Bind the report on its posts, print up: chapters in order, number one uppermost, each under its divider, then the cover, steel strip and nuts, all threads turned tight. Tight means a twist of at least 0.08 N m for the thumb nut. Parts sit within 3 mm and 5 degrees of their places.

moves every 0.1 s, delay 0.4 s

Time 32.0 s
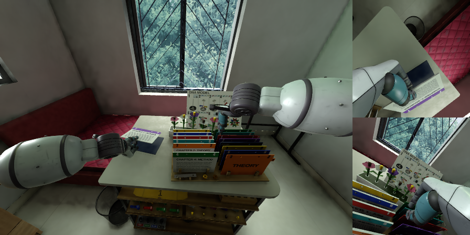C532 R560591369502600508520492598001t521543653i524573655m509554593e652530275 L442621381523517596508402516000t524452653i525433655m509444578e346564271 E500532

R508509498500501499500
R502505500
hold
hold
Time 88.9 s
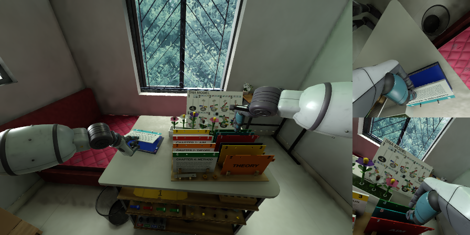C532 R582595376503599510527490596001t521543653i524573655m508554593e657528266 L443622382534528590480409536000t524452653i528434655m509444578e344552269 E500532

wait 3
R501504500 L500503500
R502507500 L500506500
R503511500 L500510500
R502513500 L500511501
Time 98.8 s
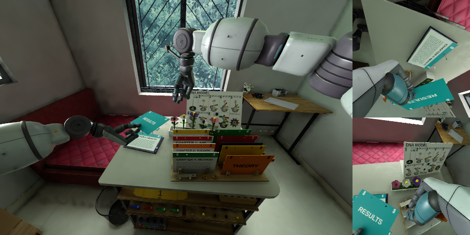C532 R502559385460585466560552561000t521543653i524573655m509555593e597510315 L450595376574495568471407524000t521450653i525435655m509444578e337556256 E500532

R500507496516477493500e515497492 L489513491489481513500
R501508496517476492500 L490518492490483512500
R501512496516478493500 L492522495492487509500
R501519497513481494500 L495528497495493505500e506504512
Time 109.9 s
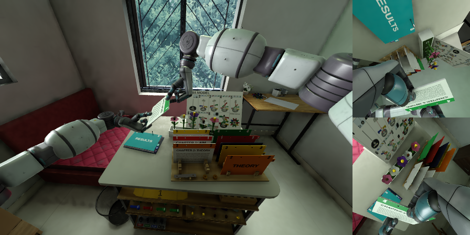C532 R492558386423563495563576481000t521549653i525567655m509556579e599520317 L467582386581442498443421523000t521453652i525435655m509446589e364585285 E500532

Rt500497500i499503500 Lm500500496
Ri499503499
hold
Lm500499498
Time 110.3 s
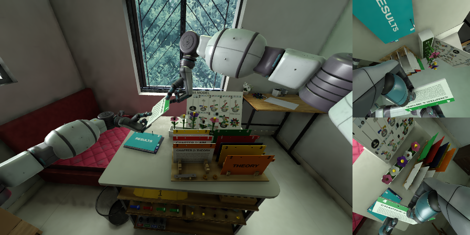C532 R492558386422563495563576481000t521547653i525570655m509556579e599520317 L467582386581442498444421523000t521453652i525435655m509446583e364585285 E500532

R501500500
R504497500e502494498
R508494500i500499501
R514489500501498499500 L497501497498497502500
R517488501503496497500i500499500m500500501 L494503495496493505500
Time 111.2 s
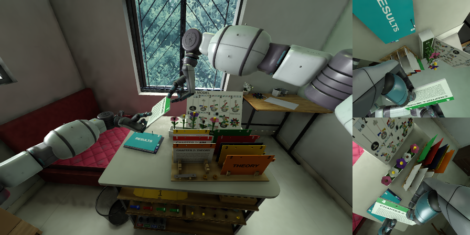C532 R496556386423563494563575482000t521544653i524572655m509556579e601518316 L466583385582443500444420523000t521453652i525435655m509445579e363584284 E500532

R500506499517478484500m499500506e495482497 L483512486488478515500
R500506498517478484500m499500506 L484511486488479515500
R500505497516480486500m500500504 L486509487489481514500
R499506498514482487500 L488509489490482512500
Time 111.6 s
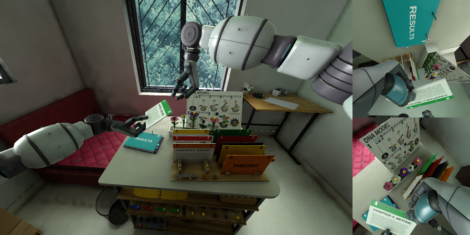C532 R501554386434575490574567507000t521544653i524573655m509555585e601513315 L460587382586457527451415520000t521453652i525435655m509445579e349577270 E500532

R499505499512483489500m500500501 L489508491491483511500
R499506499509482491500 L489508491491485511500
R500505499508482492500 L489507492491485510500
R501505498507481492500e507496495 L490507492491484510500e499481500
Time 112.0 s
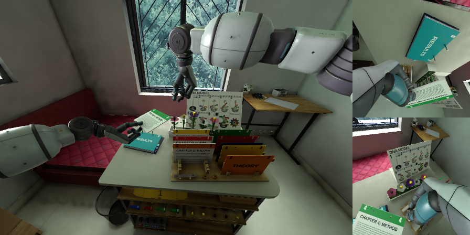C532 R502558386456590492578542546000t521544653i524573655m508554592e600507314 L453594378579482558464409522000t521453652i525435655m509445579e339561257 E500532

R501506498505478492500e508497495 L490508491490483511500t505479492m500499500
R501507499504476492500e509501496 L489509491490483512500
R501508499505474492500e512505496 L489513493490483512500
R501510499505472491500e513504495 L490517494491483511500
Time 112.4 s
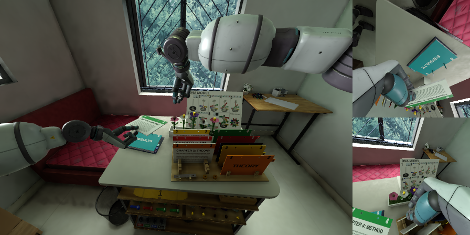C532 R502560385472596497566522571000t521544653i524573655m508554593e601506312 L447598374564502577472407526000t521453652i525435655m509445579e336550254 E500532

R501513499504473491500e513505495 L493523496494488508500
R501516498504476492500e513508496 L496528498496493505500
R500525498503483495500e510513499 L498529499
R500535499502490497500e507517502 L499526499
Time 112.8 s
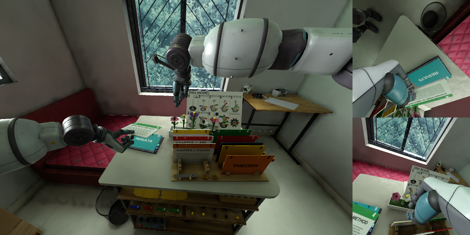C532 R503563385486599496538509592000t521544653i524573655m508554593e605505310 L442603371541522588480407532000t522453653i525435655m509444579e337546256 E500532

R501542500501495499500e504520504 L499519499500499500500
R500540500e503519504 L500509500
R500531499e500515504
R500517500 L500500500
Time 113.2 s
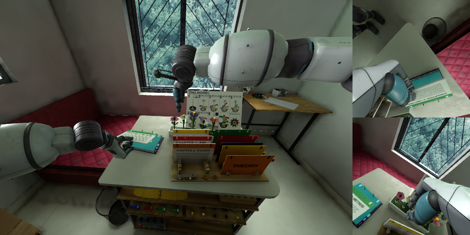C532 R504571384499600500505500600000t521544653i524573655m508554593e609509309 L439614370528530591484408536000t522453653i525435655m509444579e339548261 E500532

R500508500
hold
hold
hold
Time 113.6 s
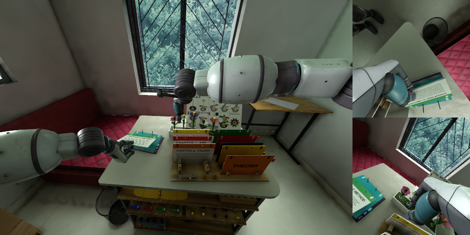C532 R504587384500600500500500600000t521544653i524573655m508554593e610516311 L439620369527531591483408536000t522453653i525435655m509444579e339550261 E500532

hold
hold
hold
R509500499500501500500t501498500i500502500 L502496504501501501500
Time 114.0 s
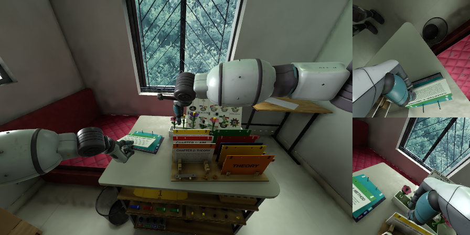C532 R504589384500600500500500600000t521544653i524573655m508554593e610518311 L439620370527531591484408536000t522453653i525435655m509444579e339550261 E500532

R520501499500502500500 L504491509502501501500
R536502499501504500500t500499500e525500485 L507488515503501502500
R549502499502505500500e534500478 L509488520503502502500
R557501499502506500500e540504473 L508494522502501501500
R559503498502506500500e540507471 L506501521
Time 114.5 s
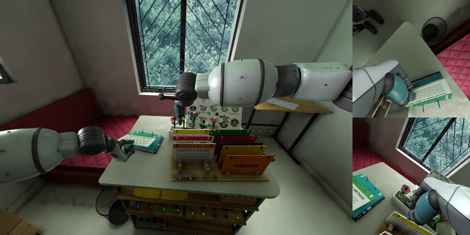C532 R508589384500600501502499600002t522542653i524574655m508554593e614518310 L440618371528530591485408535000t522453653i525435655m509444579e340550263 E500532

R559503499502506499500e537505470 L504506515
R558503499502506499500e534507470 L502509507
R558501498502506499500e534509468 L500510502
R559501498502506499500e532509467 L500509500
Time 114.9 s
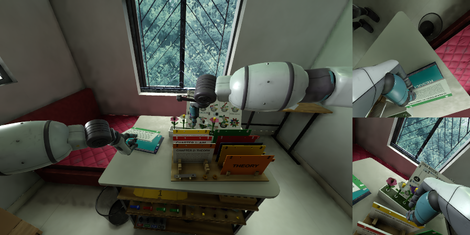C532 R528590384500600503509497600002t521542653i524575655m508554593e625519302 L442615379529528592487406533000t522453653i525435655m509444579e342549268 E500532

R559502498502506499500e529508467 L500510500
R557504498502506499500e526508468 L500510500
R548506499502506500500e521509473 L500506501
R537510499501504500500e515509480 L500504500
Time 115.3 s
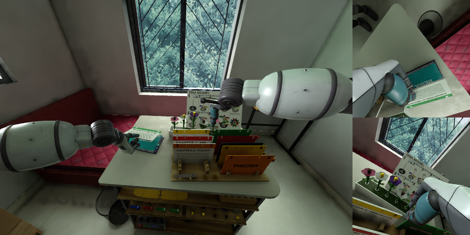C532 R554591383501600507518493598002t521542653i524575655m508554593e641522288 L443619383529528592487406533000t522453653i525435655m509444579e345551272 E500532

R522511500501502499500e508507489 L500502500
R510511500e503505496
R503507500500501500500e501503499
Re500500500
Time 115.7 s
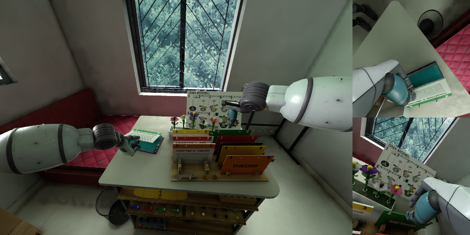C532 R576594383502600509526490596002t521542653i524575655m508554593e652527274 L443623383529528592487406532000t522453653i525435655m509444579e345553273 E500532

hold
hold
hold
hold
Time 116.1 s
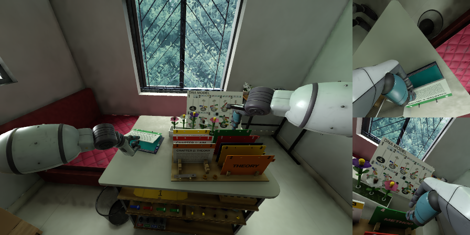C532 R581597383502599510528490595002t521542653i524575655m508554593e655528270 L444622383529528592487406533000t522453653i525435655m509444579e346552272 E500532

R501503500 L500503500
R503506500 L500506500
R504510500 L500509500
R504512500 L500510500
R503512499 L500509500
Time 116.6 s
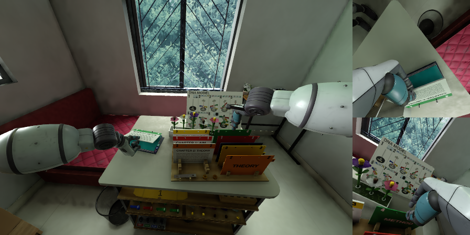C532 R581597383502599510528490595002t521542653i524575655m508554593e655528271 L444623383529528592487406533000t522453653i525435655m509444579e345552272 E500532

R502509499 L500506500
R500505500
R500502501t500502500i500498500 Lt504484494i503515494
Rt500505500i500495500 Lt501494498i501505498
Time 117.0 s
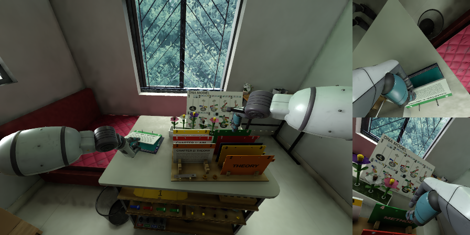C532 R582601383503599510528490595002t521542653i524575655m508554593e655530270 L444626383529528592487406533000t522453653i525435655m509444579e346554273 E500532

Ri500495500 Lt500501500i499500500
Rt500505500i501494500 Li499500500
Rt500504500i501494500 Lt500501500i500500499
Rt500502500 Lt500501500i500500499
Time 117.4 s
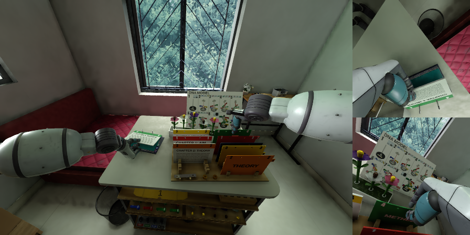C532 R583603383502599510528490595002t521542653i524574655m508554593e655531270 L444628383529528592487406532000t522453653i526435655m509444579e346555273 E500532

Rt500503498i500496498m500500499 Lt501503500i500497500
Rt501507497i501493497m500500496 Lt500504500i499496500
Rt501511496i502491496 Lt500502500
Rm500500496 Lt500499500
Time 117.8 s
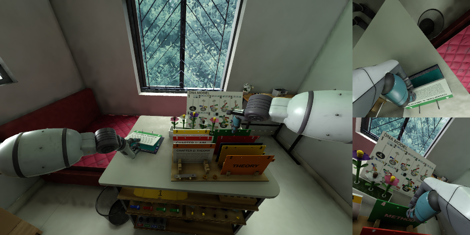C532 R583603383502599510528490595000t521547653i525568656m508554593e655531270 L443628383529528592487406532000t522455653i525433655m509444579e346555273 E500532

Ri501491497m500500496 L500500499
R500496500t501510497m500500496 L500500498499500501500
R500490500i502490496m500500496 L499500496497500501500
R500479500t502511497i502489496m500500496e500490498 L498500493494500502500i501501500e500499500
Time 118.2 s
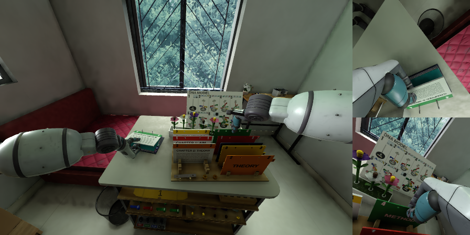C532 R583603383502599510528490595000t521548652i525565655m508554590e655531270 L444628383529528592487406532001t522458653i524429655m509444579e346555273 E500532

R500469499m500500496e500486497 L497501491491500502500e502492504
R499458499t502512496i502488495m500500496e500485496 L497501490489500502500i501502500e502487506
R500450500i502487495m500501497e500485496 L498501490489500503500t500501500i500500499m500500501
R500444500t502513496i502486495e499481496 L498501492491500503500t500504500i499494499m500501506
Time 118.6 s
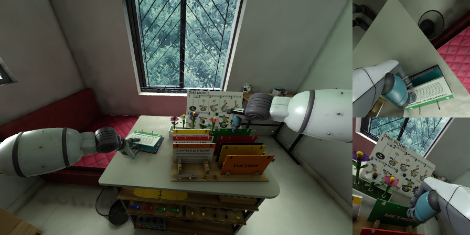C532 R583601383502599510528490595000t521549652i525566655m508555585e655531270 L443628382529530591487407534000t522456653i524428655m509444579e346554273 E500532

R499442501e496479499 L499498495493500502500m500502509
R495447500499502501500e494480502 L499492496i499495501m500501509
R489451501498504502500t502513495e490479508 L499481499t499502501m500500506
R478466502494509505500e481479521 L500474500501502498500m500501504
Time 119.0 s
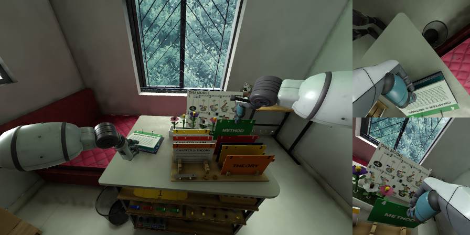C532 R583584382503599510528489595000t521550653i525566655m508555580e656525268 L442629377527544586491412547000t522457653i525429655m509444579e347551275 E500532

R465481503492515507500e472479532 L501469502503504494500m499500503
R455494504490520509500e465481539 L502473503506508488500
R449500505488522511500e461484541 L503480504509512483500
R450502504488521510500e461488538 L504486505512513481500m500500501
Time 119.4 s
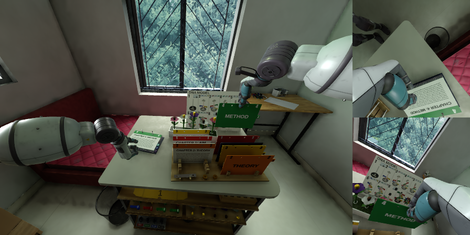C532 R581561382501600509531491595000t521550653i525566655m508556579e653516269 L441625376526549583492415553006t522461653i524422655m509446589e347548275 E500532

R455502503489519509500e464492533 L505489505513513480500
R460501503491518509500e467494528 L505490505512513480500
R463501503492517509500e471495523 L504491505512513481500
R465503502491516508500 L504493505511512483500
